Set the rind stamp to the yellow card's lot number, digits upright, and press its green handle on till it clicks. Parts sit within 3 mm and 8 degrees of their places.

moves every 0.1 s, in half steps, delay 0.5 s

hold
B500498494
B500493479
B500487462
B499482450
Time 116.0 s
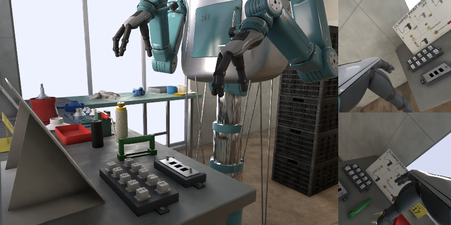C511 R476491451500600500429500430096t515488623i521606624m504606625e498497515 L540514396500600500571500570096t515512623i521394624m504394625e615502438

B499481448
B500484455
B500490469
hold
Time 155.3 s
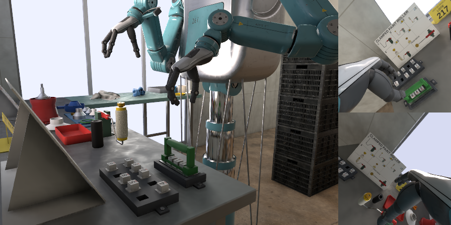C511 R461491477500600500416500445096t515488623i521606624m504606625e495497536 L513522414498600501582502558046t515484624i521423625m504423625e605486410

hold
hold
hold
hold
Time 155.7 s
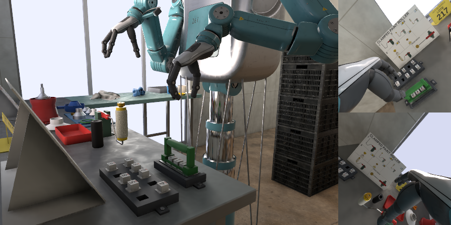C511 R461491477500600500416500445096t515488623i521606624m504606625e495497536 L513520415498600501582501558046t515484624i521423625m504423625e604485410

hold
hold
hold
hold
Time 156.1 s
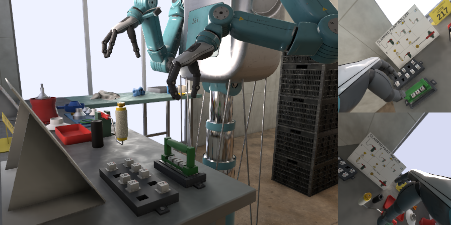C511 R461491477500600500416500445096t515488623i521606624m504606625e495497536 L513520415498600501582501558046t515484624i521423625m504423625e604485410

hold
hold
hold
hold
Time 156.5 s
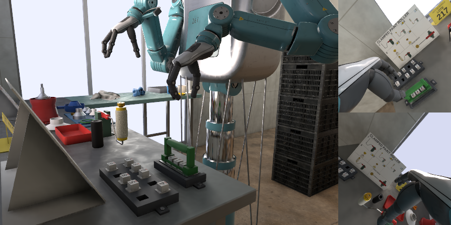C511 R461491477500600500416500445096t515488623i521606624m504606625e495497536 L513520415498600501582501558046t515484624i521423625m504423625e604485410

done
